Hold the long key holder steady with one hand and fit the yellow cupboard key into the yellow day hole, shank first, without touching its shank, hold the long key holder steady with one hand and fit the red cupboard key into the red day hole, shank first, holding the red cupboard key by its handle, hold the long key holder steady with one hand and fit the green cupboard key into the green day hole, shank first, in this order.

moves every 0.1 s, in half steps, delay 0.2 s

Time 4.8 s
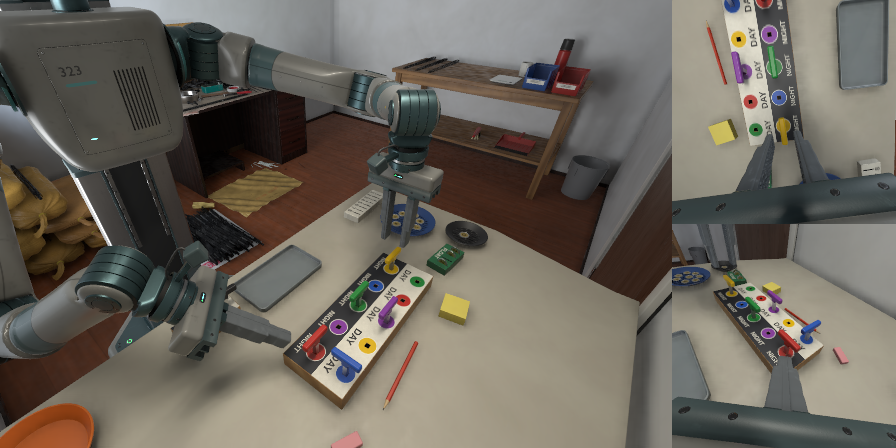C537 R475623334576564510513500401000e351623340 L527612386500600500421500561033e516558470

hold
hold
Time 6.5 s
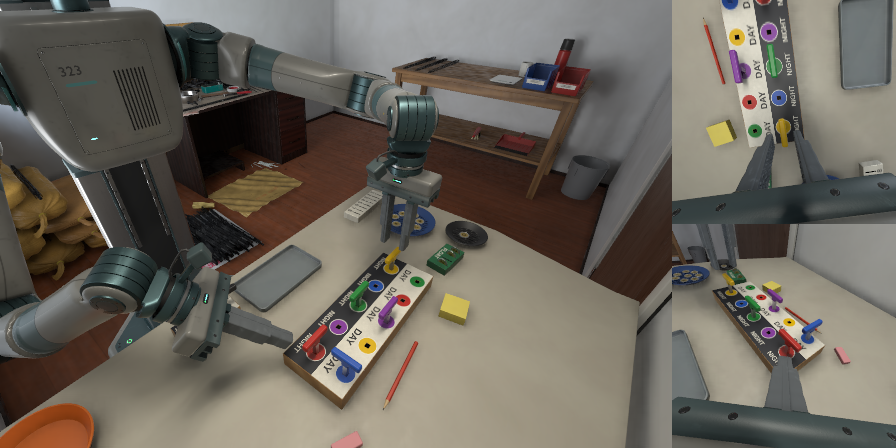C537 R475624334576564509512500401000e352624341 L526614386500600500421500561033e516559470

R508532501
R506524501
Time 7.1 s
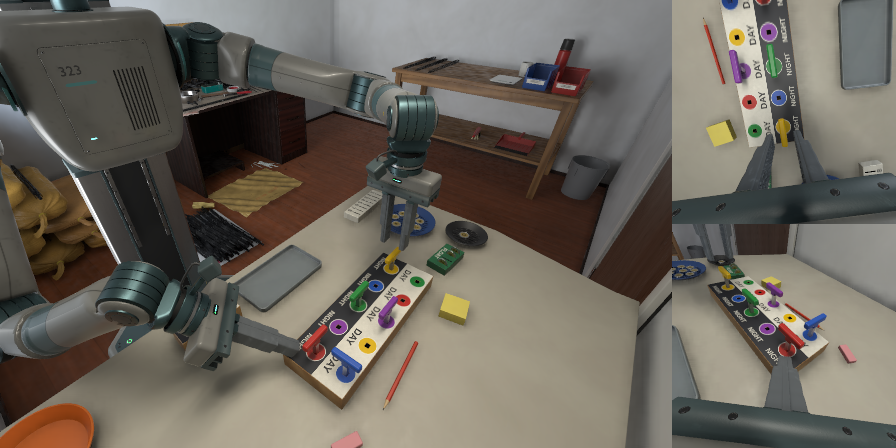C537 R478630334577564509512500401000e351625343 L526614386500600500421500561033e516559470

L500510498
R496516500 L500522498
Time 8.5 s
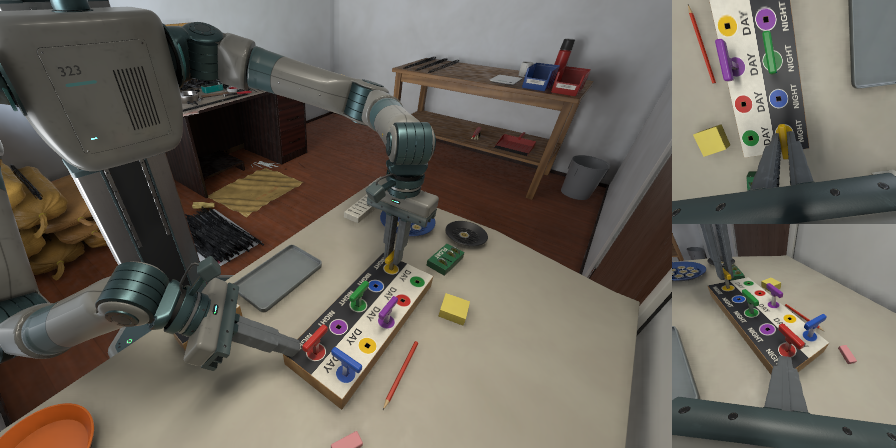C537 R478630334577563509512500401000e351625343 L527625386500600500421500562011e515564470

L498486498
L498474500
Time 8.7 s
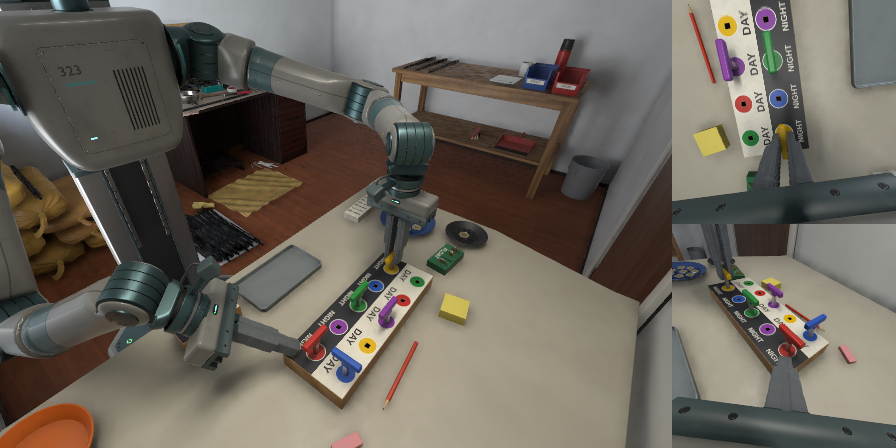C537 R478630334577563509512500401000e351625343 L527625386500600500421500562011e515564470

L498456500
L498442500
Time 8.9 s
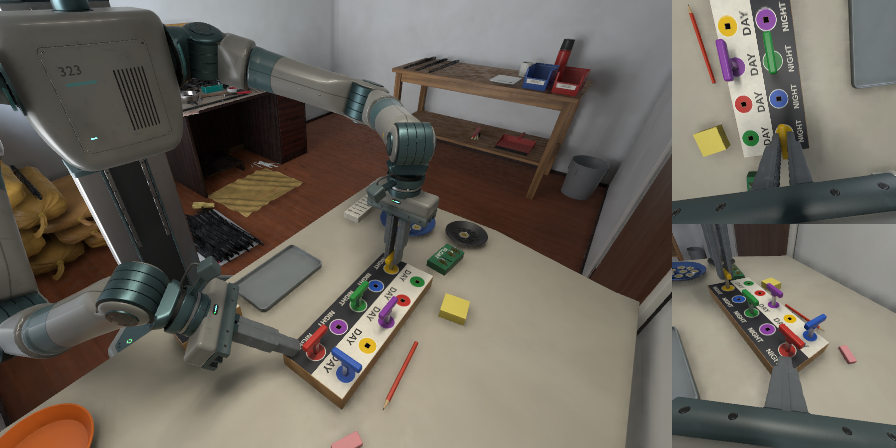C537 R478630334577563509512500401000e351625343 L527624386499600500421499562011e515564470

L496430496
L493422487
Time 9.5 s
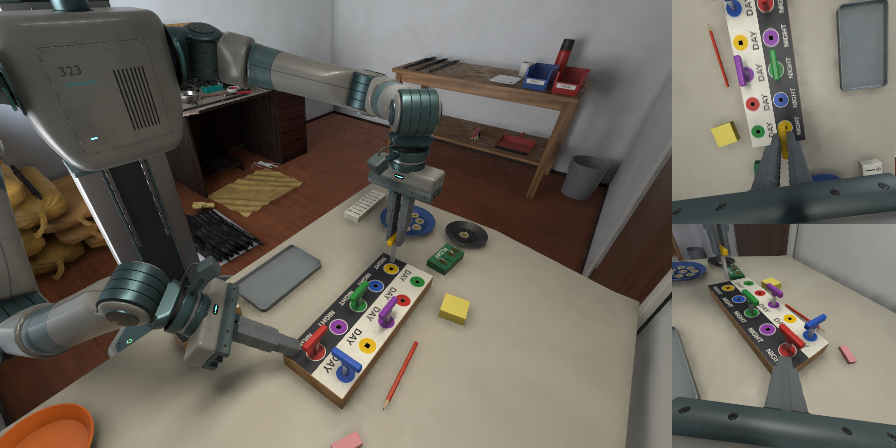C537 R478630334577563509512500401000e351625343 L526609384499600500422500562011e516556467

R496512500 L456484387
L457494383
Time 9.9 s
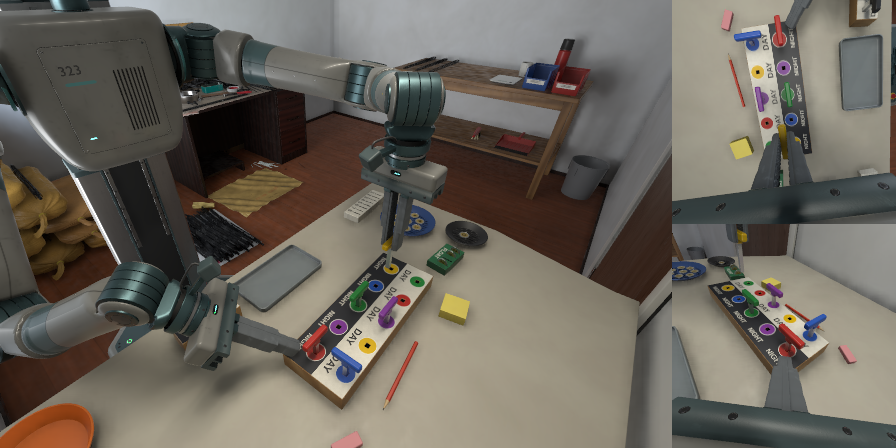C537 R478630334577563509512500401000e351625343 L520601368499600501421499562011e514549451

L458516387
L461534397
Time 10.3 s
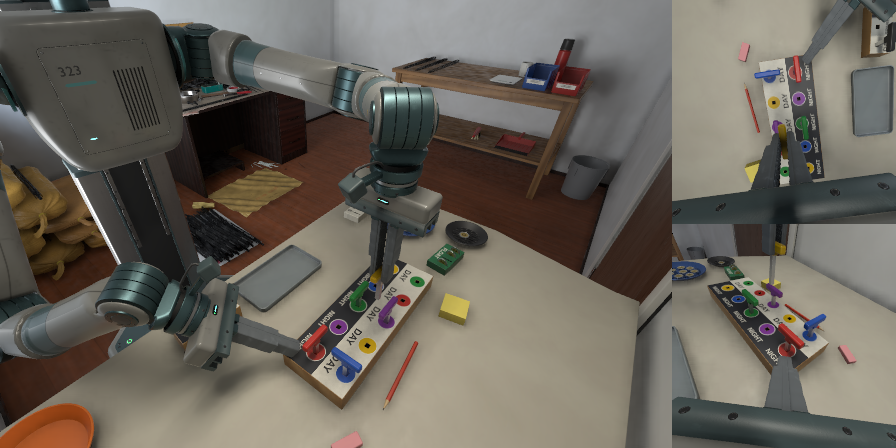C537 R478630334577563509512500401000e351625343 L513602348499600501421499562011e505547431

L490560477
L497546492
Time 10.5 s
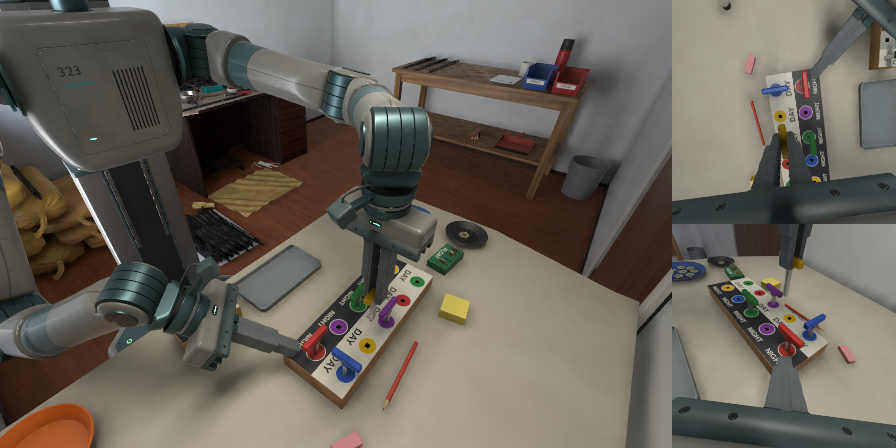C537 R478630334577563509512500401000e351625343 L510606340499600501421499562011e501548424

L498526498
hold
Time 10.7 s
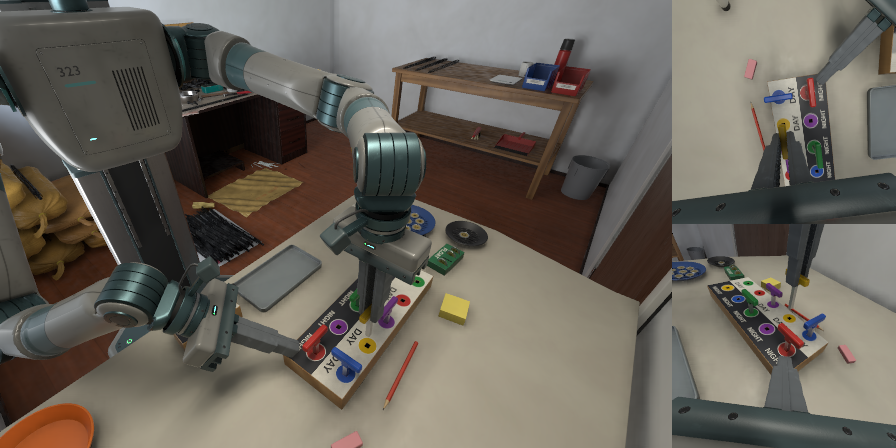C537 R478630334577563509512500401000e351625343 L509612337500600500421499562011e499551421

hold
hold
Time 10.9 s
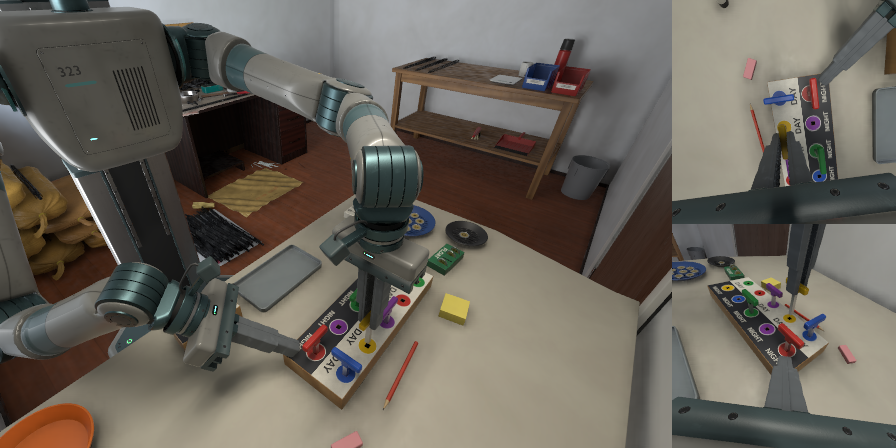C537 R478630334577563509512500401000e351625343 L509615337500600500421500562011e498553421

hold
hold
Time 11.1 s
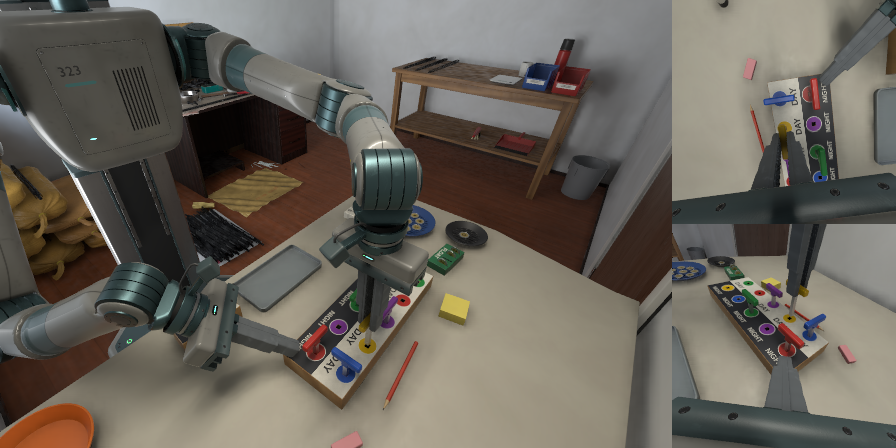C537 R478630334577563509512500401000e351625343 L509615337500600500421500562011e498553421

L500500502
L502500502
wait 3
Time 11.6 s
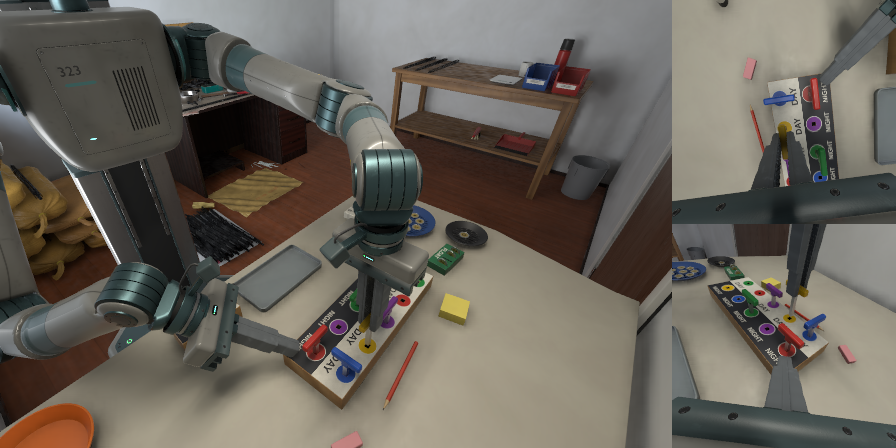C537 R478630334577563509512500401000e351625343 L509615337500600500421500562011e498553421

hold
L498502504
L498504504500498500500
L498508504
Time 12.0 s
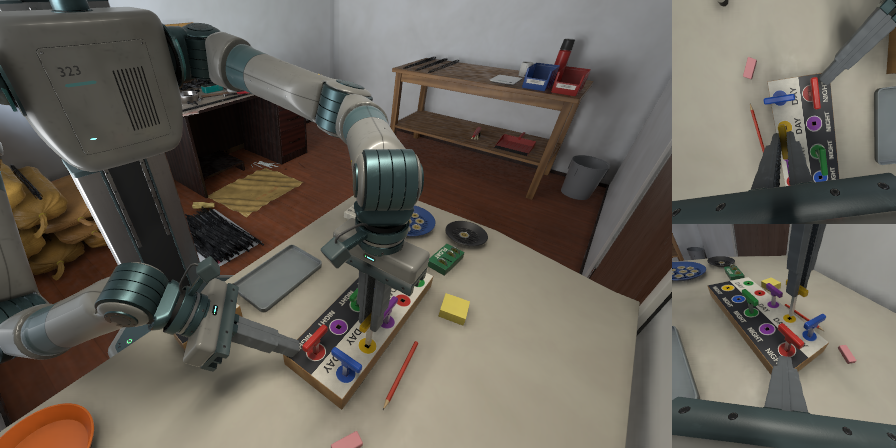C537 R478630334577563509512500401000e351625343 L510615337500600500421500562011e498553421

L498508504
L500508502
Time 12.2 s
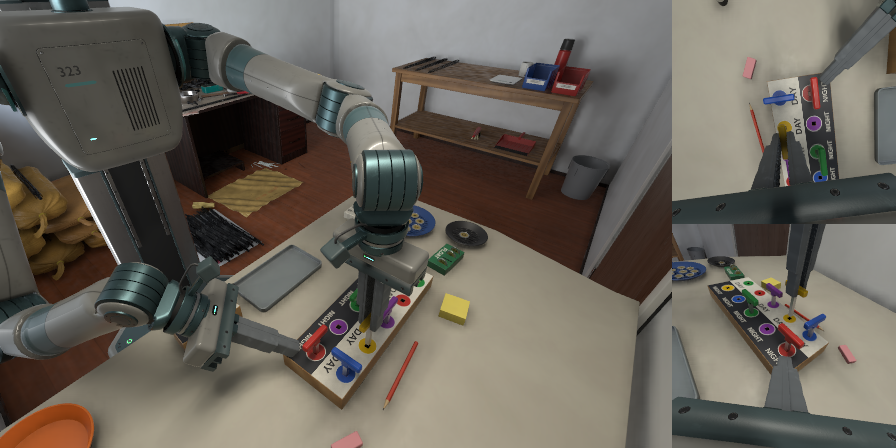C537 R478630334577563509512500401000e351625343 L509616337500600500421500562011e499553422

L500508502
L500510502
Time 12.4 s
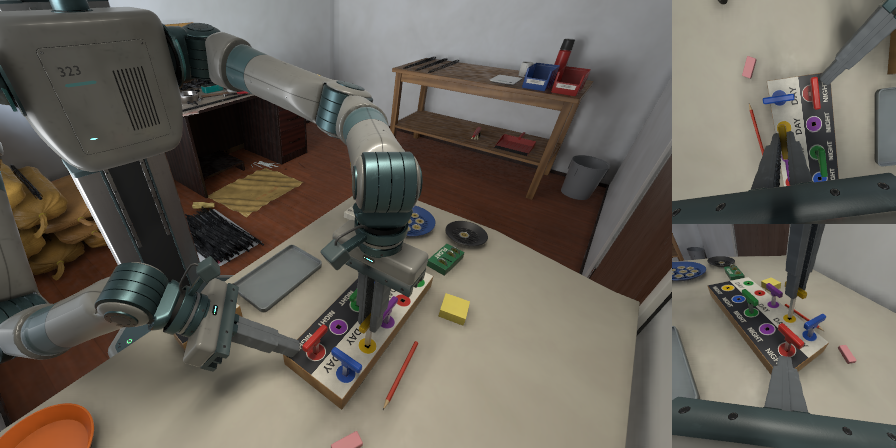C537 R478630334577563509512500401000e351625343 L509617337500600500421500561011e499554422

L498512502
L498512502
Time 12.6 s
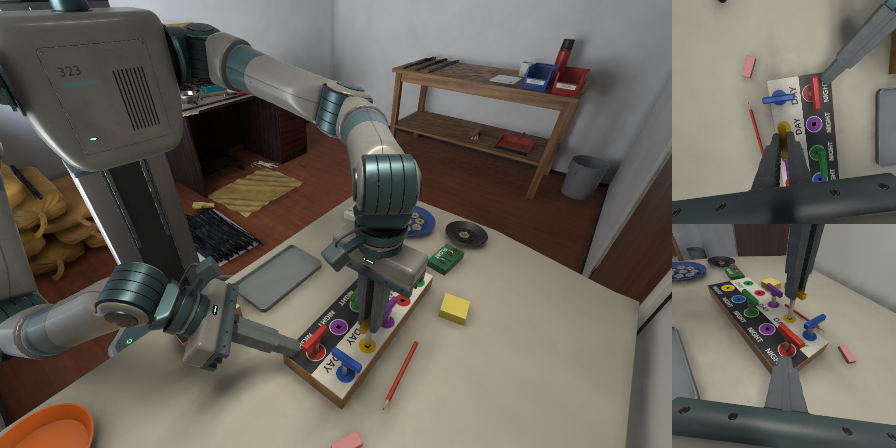C537 R478630334577563509512500401000e351625343 L509617337500600500421500561011e499554422

L498514502
L500512502500500500500
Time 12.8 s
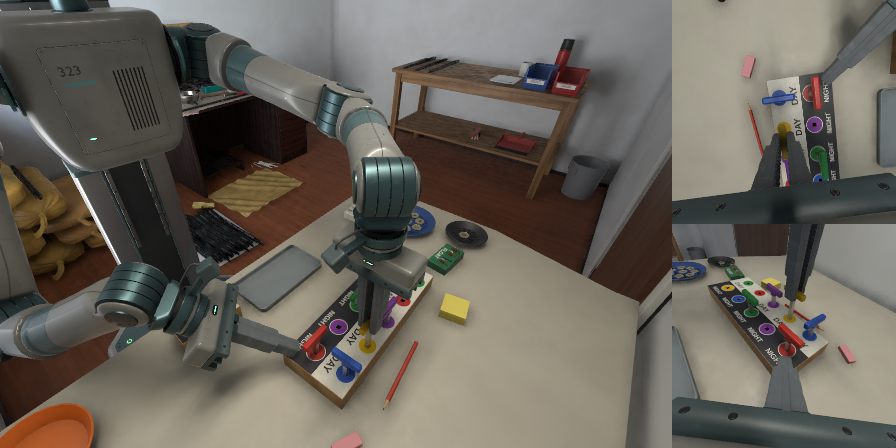C537 R478630334577563509512500401000e351625343 L509618337500600500421500561011e499555422

L500512502
L500512502
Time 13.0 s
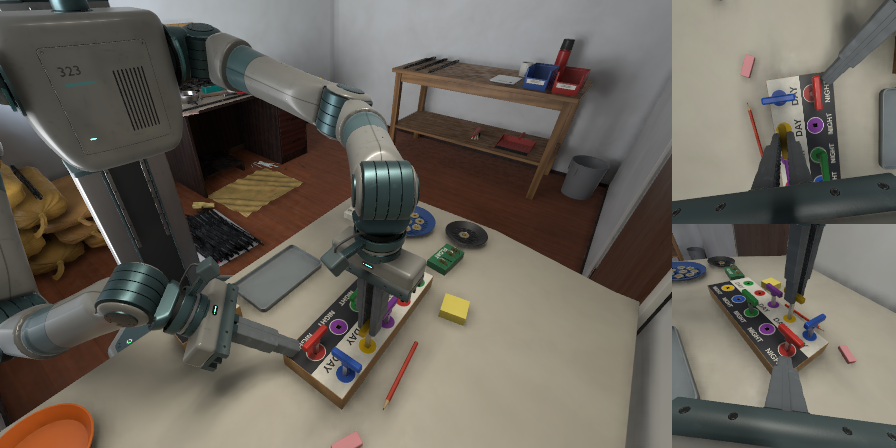C537 R478630334577563509512500401000e351625343 L509619337500600500421500561011e499555422

L500514502
L500514502
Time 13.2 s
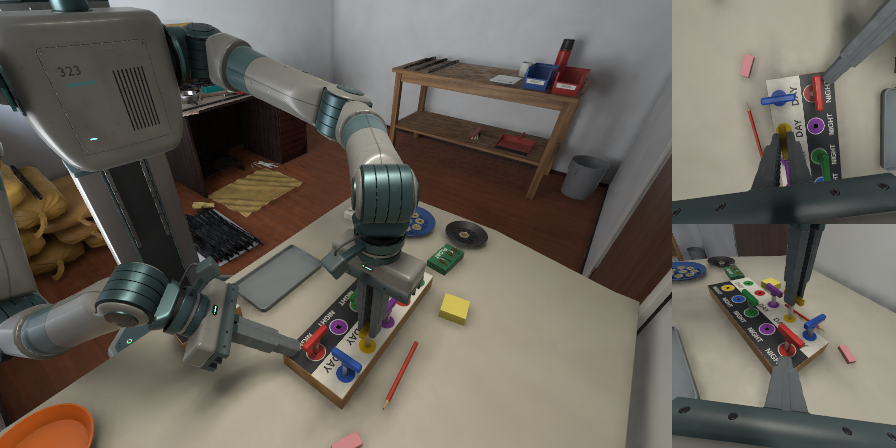C537 R478630334577563509512500401000e351625343 L509621337500600499421500561011e498556422

L500514502
L500512502
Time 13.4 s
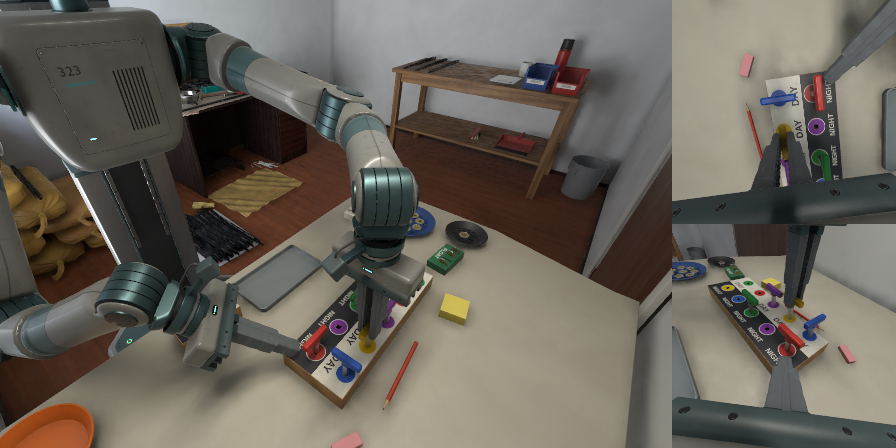C537 R478630334577563509512500401000e351625343 L509622337500600499421500561011e498557422

L498512502
hold
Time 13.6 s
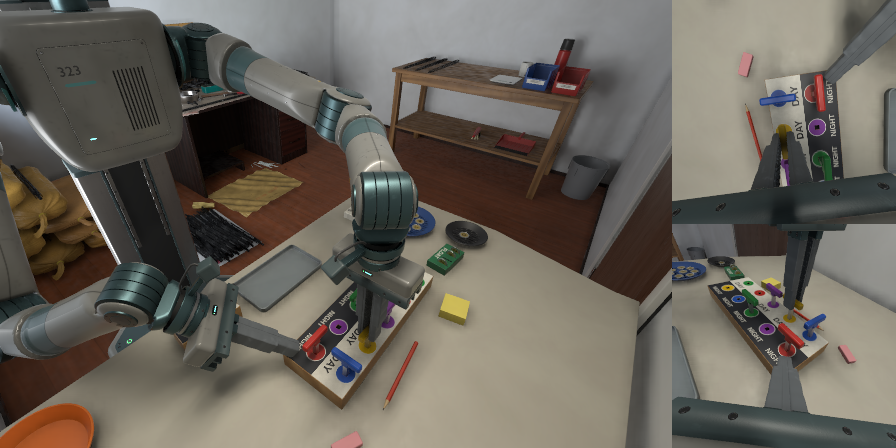C537 R478630334577563509512500401000e351625343 L509623337500600499421500561011e498557422

hold
L500502502
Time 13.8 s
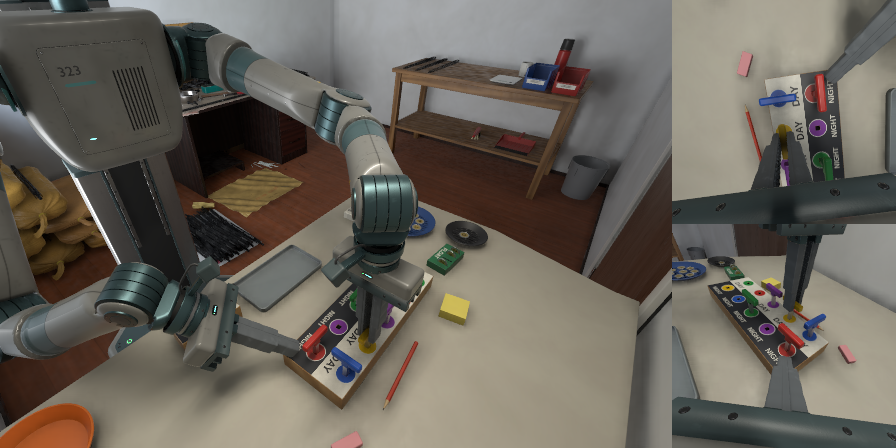C537 R478630334577563509512500401000e351625343 L509624337500600499421500561011e498558422

hold
hold
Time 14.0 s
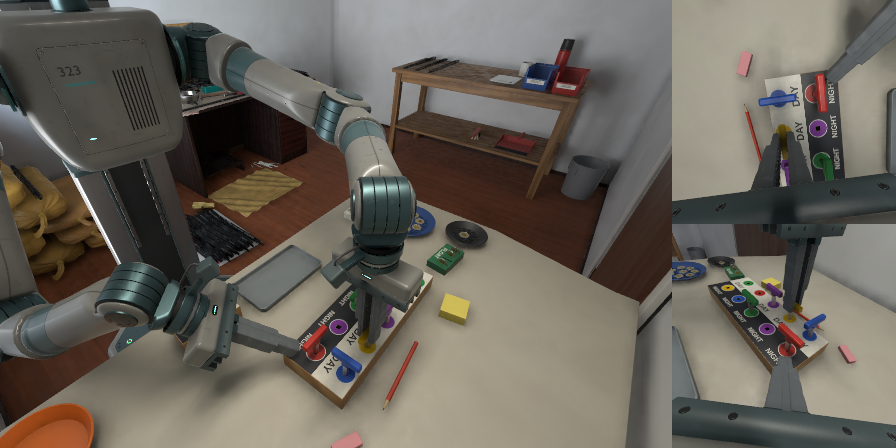C537 R478630334577563509512500401000e351625343 L509625337500600499421500561011e498558422

L500502502500500500523
hold
hold
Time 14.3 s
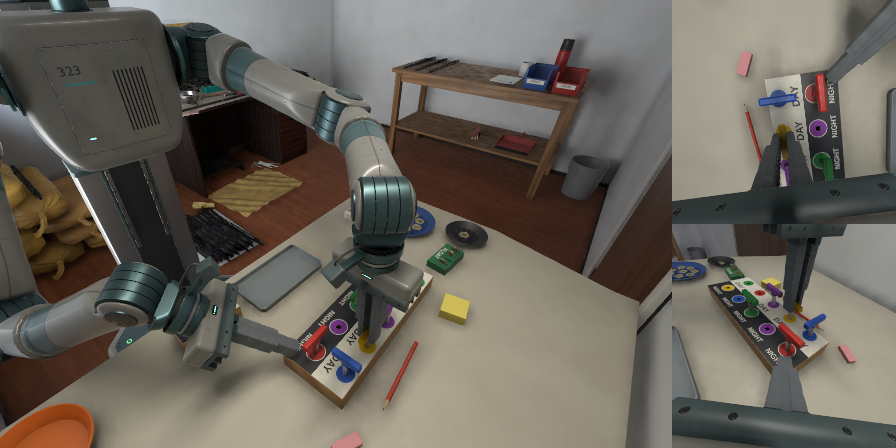C537 R478630334577563509512500401000e351625343 L509625337500600499421500561011e498558422

hold
L498494500
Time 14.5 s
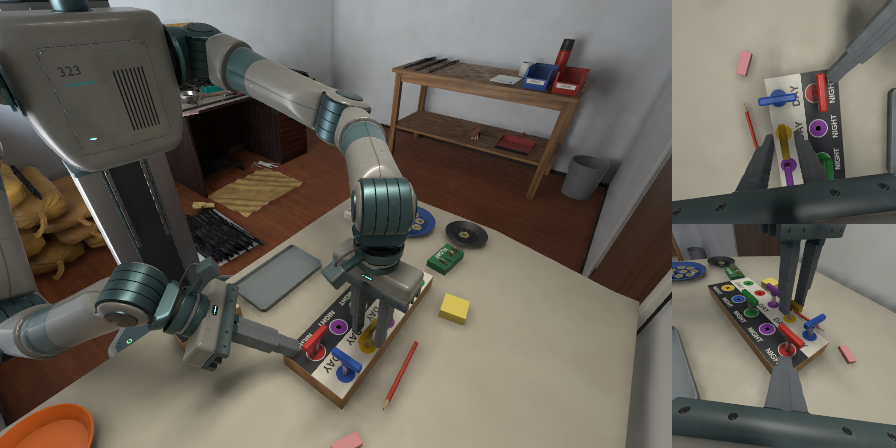C537 R478630334577563509512500401000e351625343 L509625337500600499421500561034e498558422

R496510502 L498480500
L496464500
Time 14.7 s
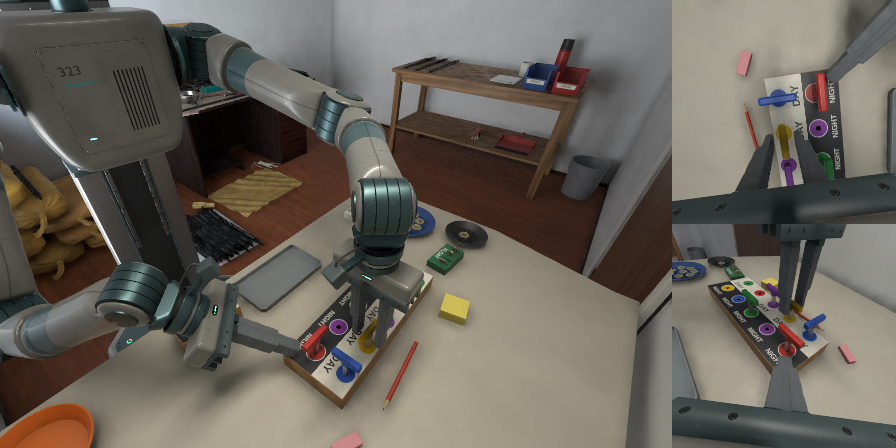C537 R478630334577563509512500401000e351625343 L509625337500600499421500561034e498558422

L482444498
R498512502 L464436496
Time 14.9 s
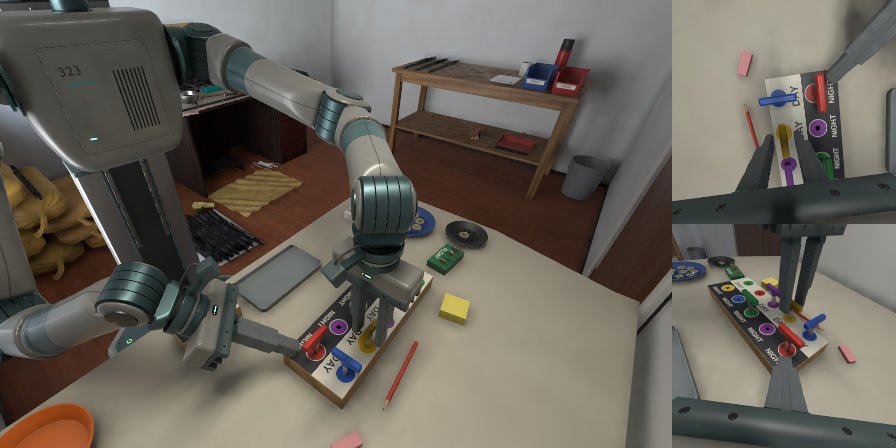C537 R478630334577563509512500401000e351625343 L509624337500600499421500561034e498558422

L434446493
L411468490502500500500
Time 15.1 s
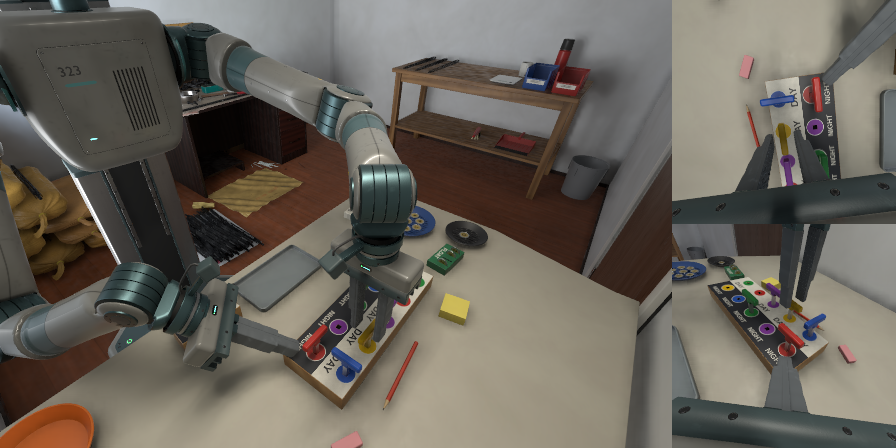C537 R478630334577563509512500401000e351625343 L508619337500600499421500561034e499556422

R498510502 L401492489
L407504488
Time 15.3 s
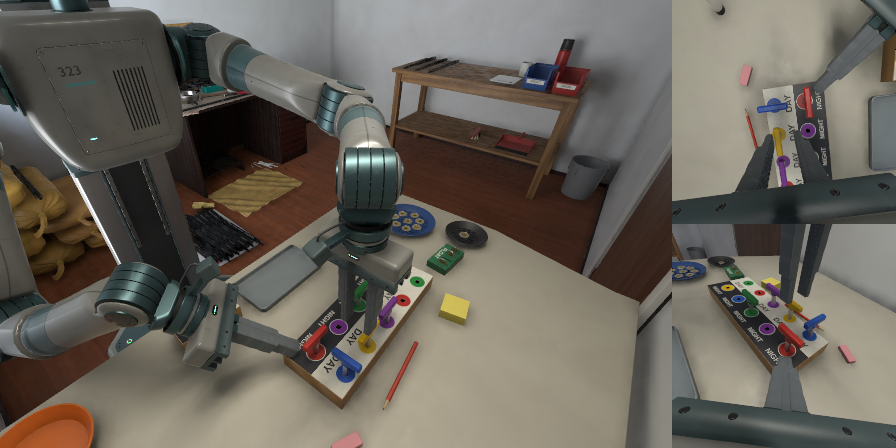C537 R478630334577563509512500401000e351625343 L502614336500600499421501561034e499554422

R498512502 L431516490
L456518495
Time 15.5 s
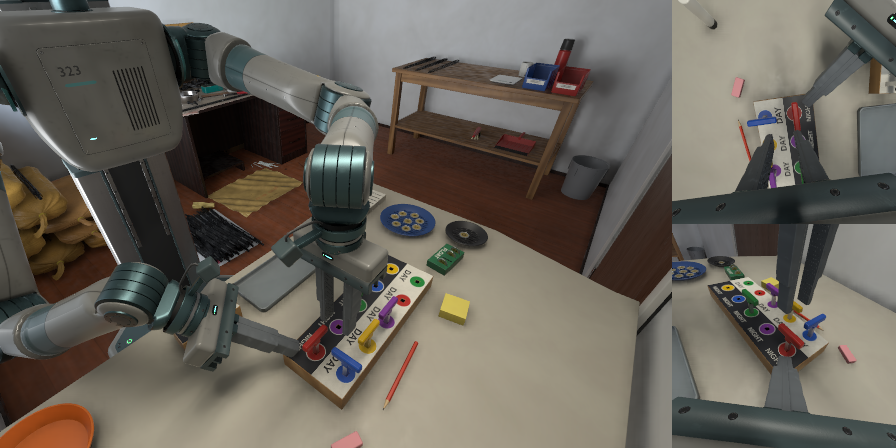C537 R478630334577563509512500401000e351625343 L494614335500600500421500561034e498554421

L478516500
hold
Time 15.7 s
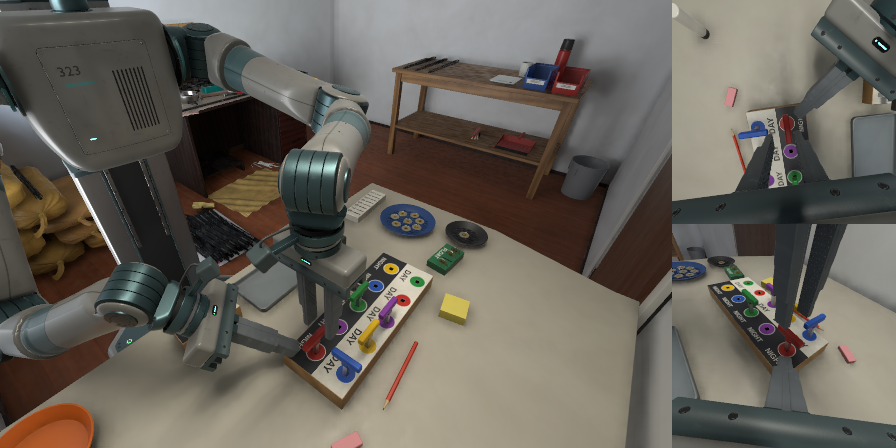C537 R478630334577563510512500401000e351625343 L488615334500600500421500561034e496555419

hold
hold
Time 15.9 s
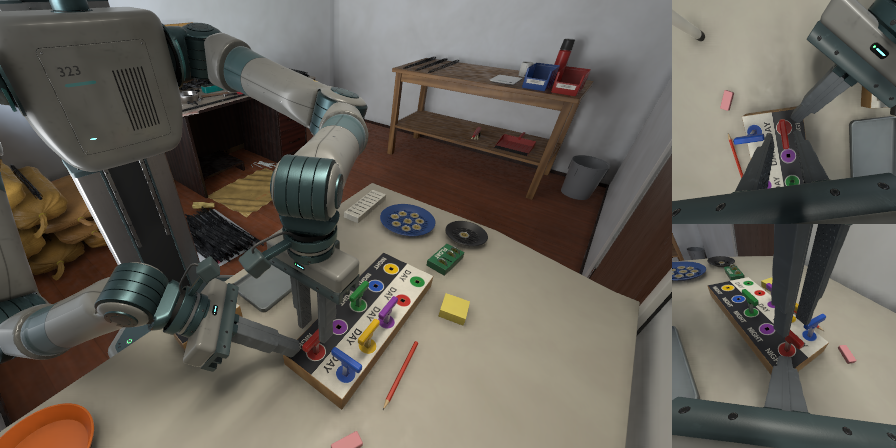C537 R478630334577563509512500401000e351625343 L486617334500600500421500561034e496556419

hold
L500506500
L500514500
L500526500500502500500
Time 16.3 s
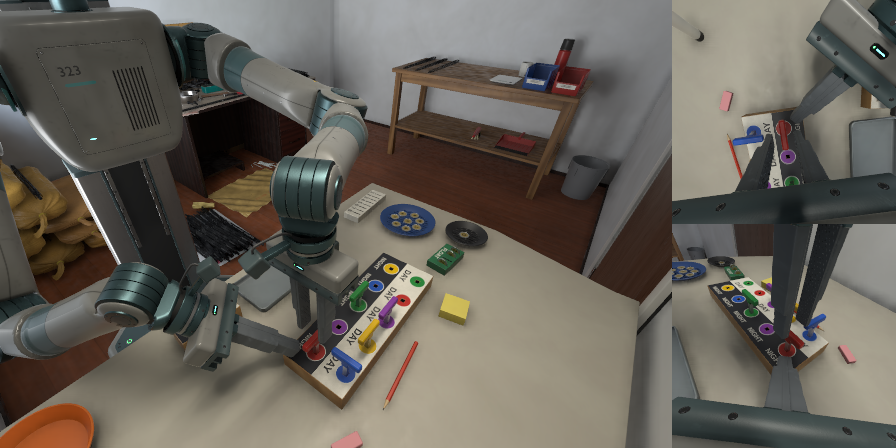C537 R478630334577563509512500401000e351625343 L486617334500600500421500561034e496556419

L500532500e490528497
L500534502e492526499
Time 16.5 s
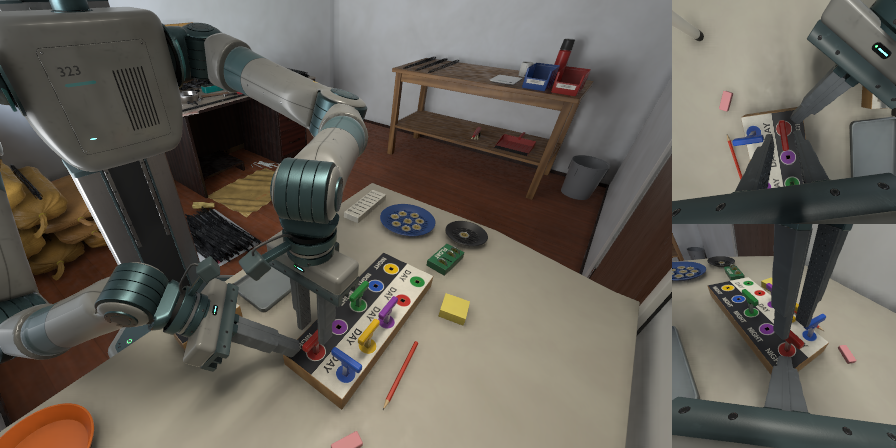C537 R478630334577563509512500401000e351625343 L486618334500600500421500561034e495557418

L500528502
L500516502
